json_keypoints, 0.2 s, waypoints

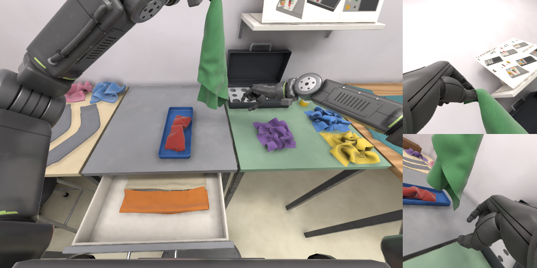R 594 -182 915, 9 42 -90, 71 61 35, 17, tips 13 18 104, 13 60 105, 5 36 62, -9 34 55, -18 33 50. L 595 -22 1235, 66 -49 -57, -52 23 -82, 0, tips 14 -36 105, 13 -46 106, 5 -38 52, -9 -36 47, -18 -35 43. Base. Head 0 49. Camera 132 -1 1268, 66 0 -75, 0 -100 0
{"right": {"points": [582.9, -232.5, 1023.9, 580.3, -193.8, 908.8, 606.7, -170.8, 922.0], "thumb": [12.5, 18.3, 104.3], "index": [13.0, 60.4, 105.5], "middle": [5.1, 36.3, 62.2], "ring": [-8.6, 34.3, 55.1], "little": [-18.3, 32.9, 50.0]}, "left": {"points": [515.6, 36.8, 1303.3, 589.9, -19.8, 1227.3, 600.4, -24.5, 1243.7], "thumb": [14.5, -35.8, 105.5], "index": [13.5, -46.2, 106.3], "middle": [5.5, -37.9, 52.3], "ring": [-8.5, -36.2, 47.1], "little": [-18.4, -35.2, 43.0]}, "base": [0.0, 0.0, 0.000], "head": [0.001, 0.852]}

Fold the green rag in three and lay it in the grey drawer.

{"right": {"points": [593.7, -249.2, 1011.0, 583.3, -191.4, 904.7, 612.6, -173.0, 918.3], "thumb": [12.0, 17.7, 104.7], "index": [12.1, 59.5, 105.5], "middle": [4.7, 36.6, 62.9], "ring": [-8.7, 34.5, 55.2], "little": [-17.8, 33.3, 49.9]}, "left": {"points": [515.5, 36.8, 1303.4, 589.8, -19.8, 1227.3, 600.4, -24.5, 1243.8], "thumb": [14.0, -55.0, 97.8], "index": [17.3, -25.2, 97.5], "middle": [5.5, -37.9, 52.2], "ring": [-9.0, -35.7, 46.7], "little": [-18.1, -35.1, 42.9]}}
